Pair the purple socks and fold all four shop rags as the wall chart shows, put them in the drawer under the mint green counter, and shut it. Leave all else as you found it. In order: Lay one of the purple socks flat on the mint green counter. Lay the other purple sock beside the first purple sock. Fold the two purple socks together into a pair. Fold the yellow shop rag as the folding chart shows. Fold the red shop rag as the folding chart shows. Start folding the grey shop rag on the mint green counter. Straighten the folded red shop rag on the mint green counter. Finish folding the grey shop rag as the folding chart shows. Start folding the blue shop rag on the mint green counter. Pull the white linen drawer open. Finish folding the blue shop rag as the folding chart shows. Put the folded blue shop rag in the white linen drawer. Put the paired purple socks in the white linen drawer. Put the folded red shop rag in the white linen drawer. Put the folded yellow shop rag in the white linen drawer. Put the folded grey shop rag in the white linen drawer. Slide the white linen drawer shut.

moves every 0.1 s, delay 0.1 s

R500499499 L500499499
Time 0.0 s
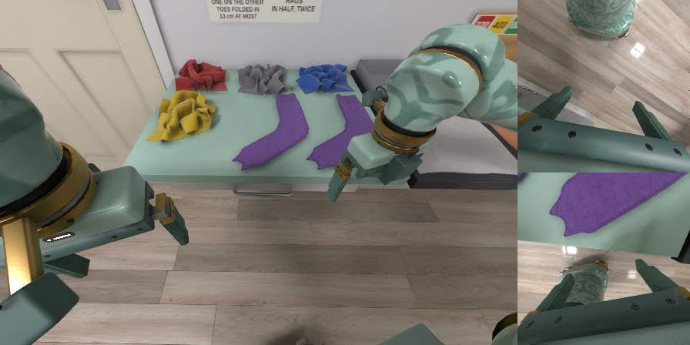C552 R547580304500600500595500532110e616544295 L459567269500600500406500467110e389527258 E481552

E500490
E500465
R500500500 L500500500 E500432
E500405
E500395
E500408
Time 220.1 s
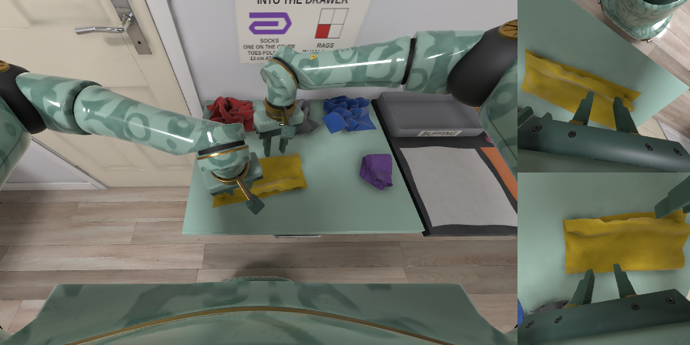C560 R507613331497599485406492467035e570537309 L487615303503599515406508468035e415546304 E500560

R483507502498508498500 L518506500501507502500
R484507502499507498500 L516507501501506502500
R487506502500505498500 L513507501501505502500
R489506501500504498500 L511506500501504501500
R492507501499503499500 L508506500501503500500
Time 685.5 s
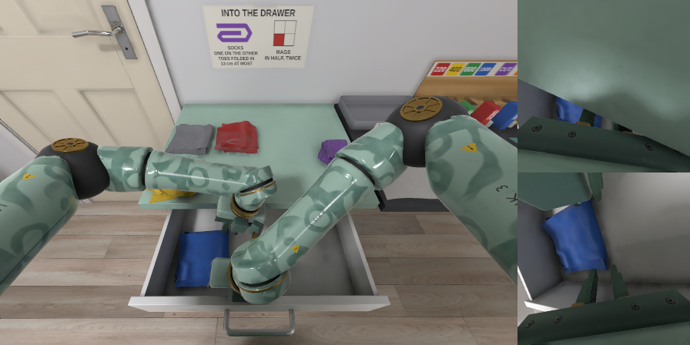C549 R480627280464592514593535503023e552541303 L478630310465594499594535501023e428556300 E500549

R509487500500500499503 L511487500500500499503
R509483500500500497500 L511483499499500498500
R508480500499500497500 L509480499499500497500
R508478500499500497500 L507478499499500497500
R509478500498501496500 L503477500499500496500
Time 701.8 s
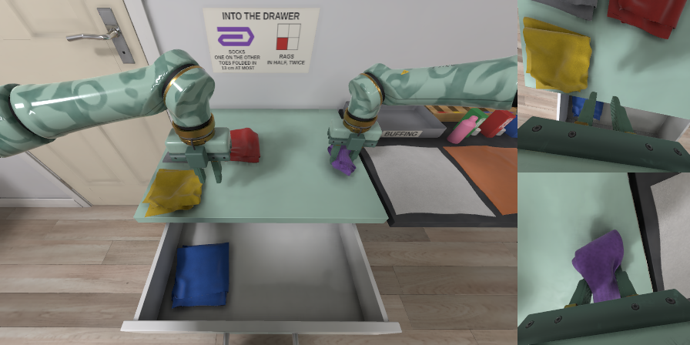C549 R556601349500600500599500487037e594522293 L470590322500600500600500501026e403538294 E500549

R500494499
R500496499
hold
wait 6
R499498498
R498497495
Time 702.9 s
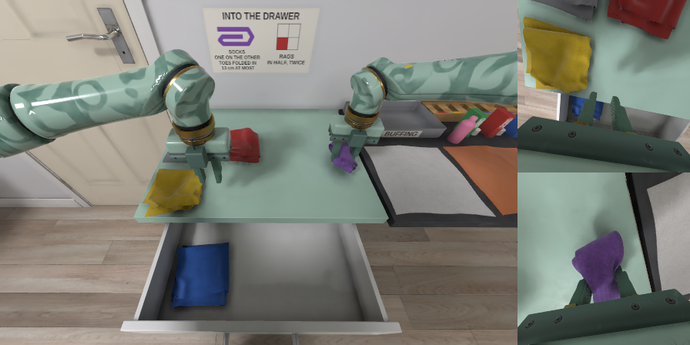C549 R556599349500600500599500487037e594521293 L470590322500600500600500501026e403538295 E500549

R497495491500499500500
R496495488
R495494486500499500500
R495494484500499500500
R494495482500498500500
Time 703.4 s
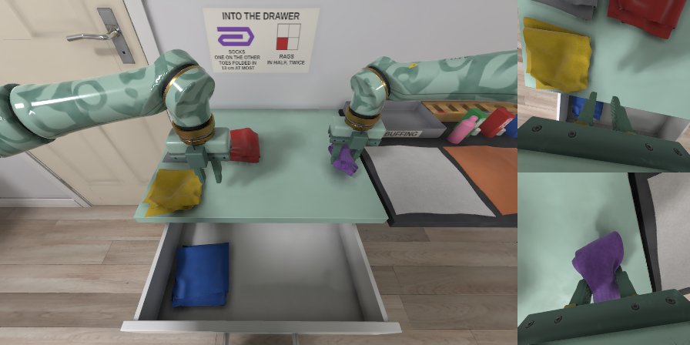C549 R554597344500600500599500488037e596519291 L470590322500600500600500501026e403538294 E500549

R494497481
R493498480500499501500e505494495
R493498478500499501500
R492499474500498500500
R492499471499498500500
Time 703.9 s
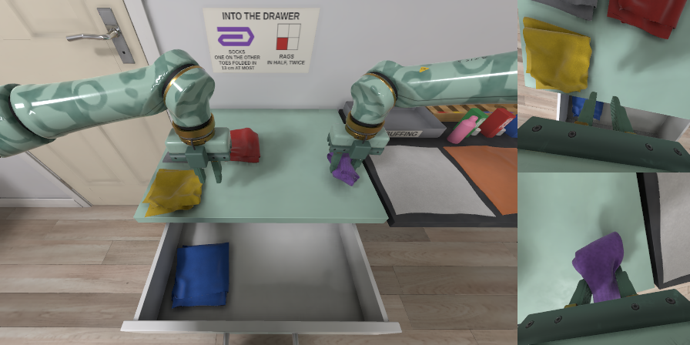C549 R551596334500600500600500490037e600515288 L470590322500600500600500501026e403538294 E500549

R491500469499498500500
R490500468
R490500466500499500500
R490500465499498500500
R490500466
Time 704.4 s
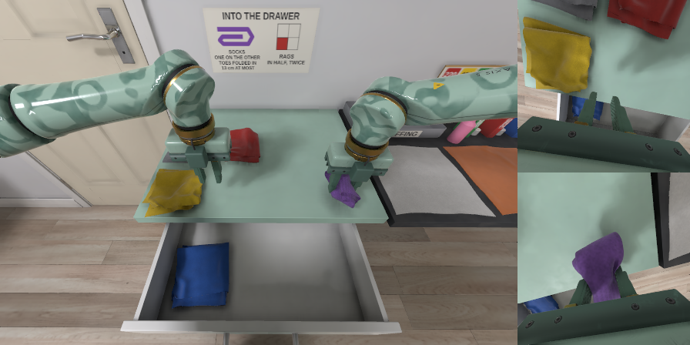C549 R547596318500600501600500493037e604514285 L470590322500600500600500501026e403538294 E500549

R491500467500498501500
R492500469
R493500470499498500500
R493502471499498500500e498497500
R494505472
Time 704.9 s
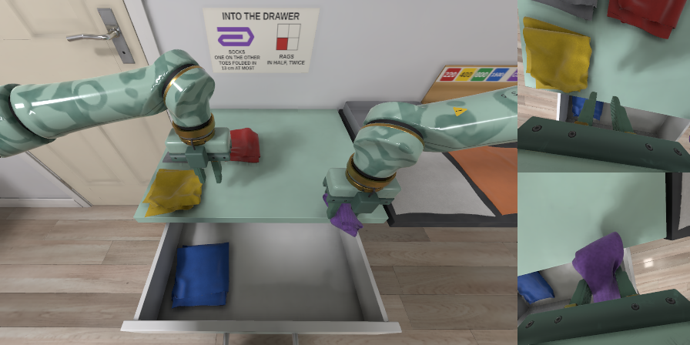C549 R542596302500600500600500497037e606513283 L470590322500600500600500501026e403538295 E500549

R495508473500498500500
R495511474499498500500
R496512479499498500500
R497513484
R499515490
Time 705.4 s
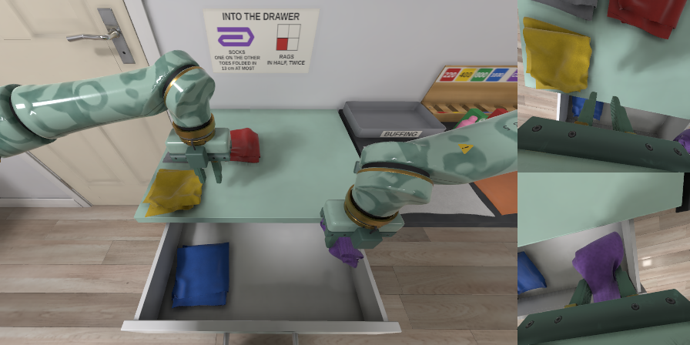C549 R540601289500600500600500500037e604514285 L470590322500600500600500501026e403538295 E500549

R499517494
R500519497
R500521497
R500523497
R499524497
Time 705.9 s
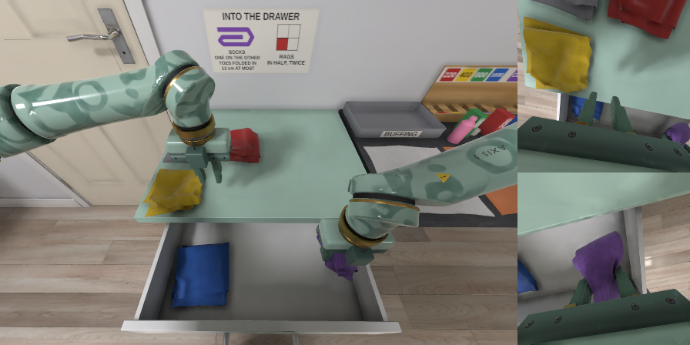C549 R540611286500600499600500500037e602521289 L470590322500600500600500501026e403538295 E500549

R500524498e500525505
R500523498e502524504
R500521499e501521503
R500519499e498515503
R500517499e497512503
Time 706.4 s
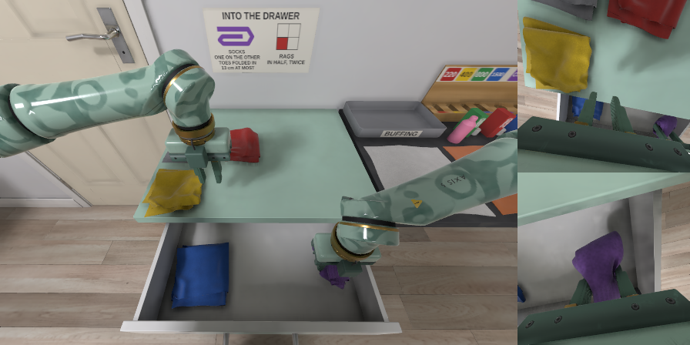C549 R539623285500600499600500500037e601532291 L470590322500600500600500501026e403538294 E500549

R500516499
R500516500
R500515499
R500514499
R500512499
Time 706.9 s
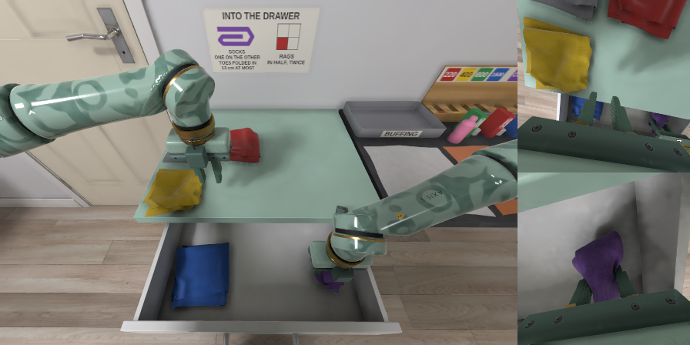C549 R539632285500600500600500500036e599538293 L470590322500600500600500501026e403538294 E500549

R500509500
R500505500
R500502499
hold
R500500499500499500500
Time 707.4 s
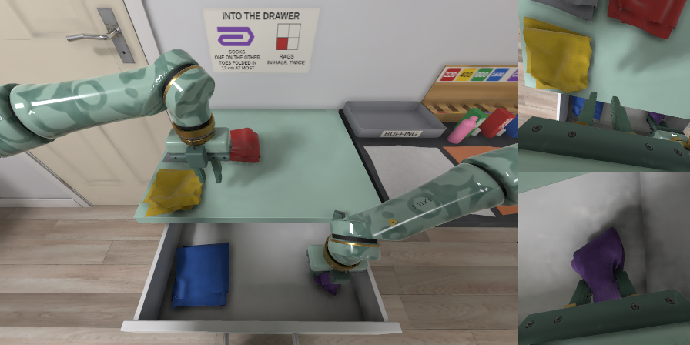C549 R539636285500600500600500500036e598541293 L470590322500600500600500501026e403538295 E500549

hold
R500499500
R500499500
R500501500
R500502500500500500510
hold
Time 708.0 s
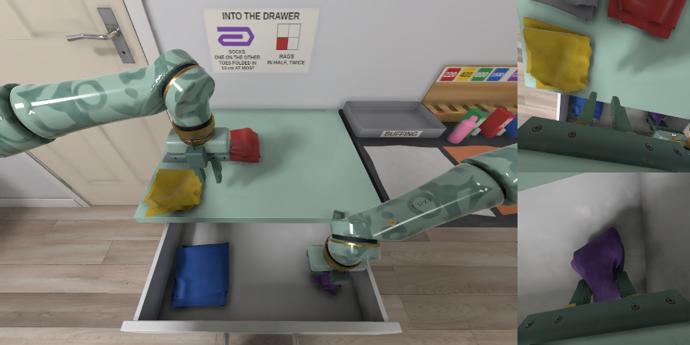C549 R539637285500600500600500500036e598541293 L470590322500600500600500501026e403538295 E500549

R500500499
R500500499
R500500499501500500509
hold
R500500499500500500508
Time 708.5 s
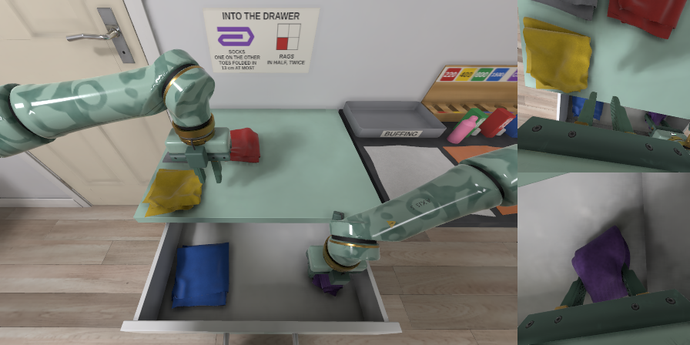C549 R539637285500600500600500500055e598542293 L470590322500600500600500501026e403538294 E500549

hold
R500500500500500500509
hold
R500499500500500500509
hold
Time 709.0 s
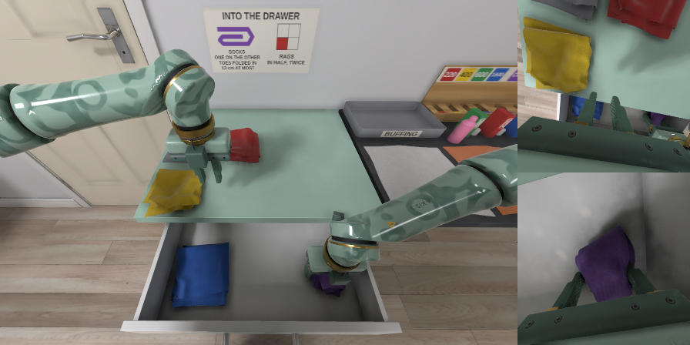C549 R539637285500600500600500500072e598542293 L470590322500600500600500501026e403538295 E500549

R500500499500500501508
hold
R500500499500500500500
hold
hold
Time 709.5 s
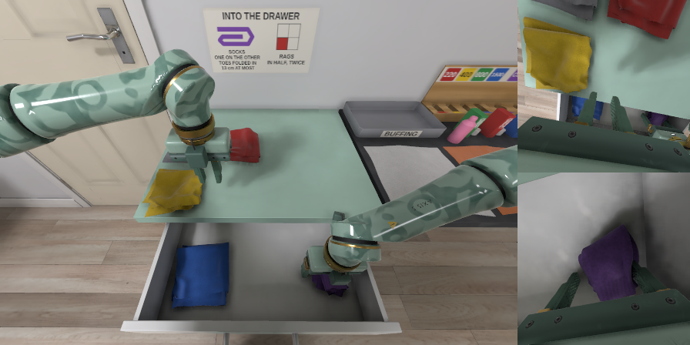C549 R539637285500600500600500501089e598542293 L470590322500600500600500501026e403538295 E500549

R501498500 L501499501
R502497500500500500503 L501499502
R502496500 L502500504
R502494500 L503500506
R501491500 L505500509501500500500
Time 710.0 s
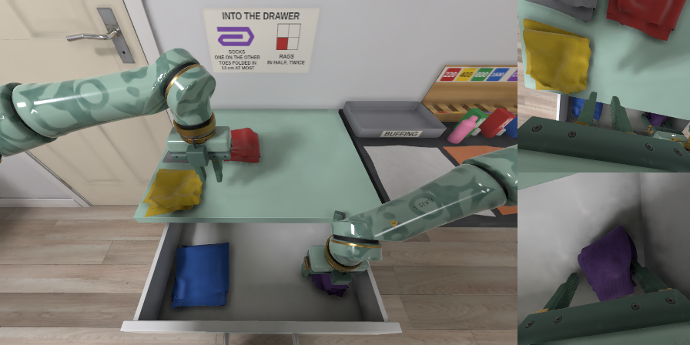C549 R540636285500600500600500501092e599541293 L470590323500600500600500501026e404538295 E500549

R500489500 L507500512502500500500
R500485500 L509500517503500500500
R500481500 L511501521504500501500
R500477500 L513501525505500501500
R500475499 L514501527506500501500
